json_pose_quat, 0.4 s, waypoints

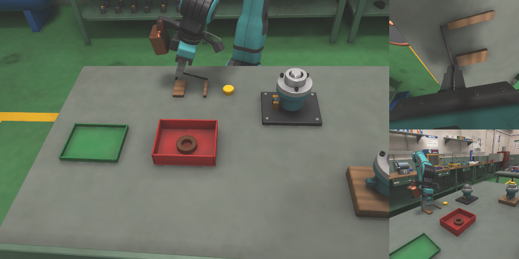R 372 -171 32, 3 -32 -95, 100 7 0, 4. Camera 1178 55 662, -67 -16 -73, -16 98 -7
{"arm": {"position": [0.372, -0.171, 0.032], "rotation": [0.122, 0.672, 0.722, -0.112], "gripper": 0.004}}

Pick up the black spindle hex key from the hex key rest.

{"arm": {"position": [0.373, -0.170, 0.048], "rotation": [0.123, 0.672, 0.722, -0.113], "gripper": 0.000}}
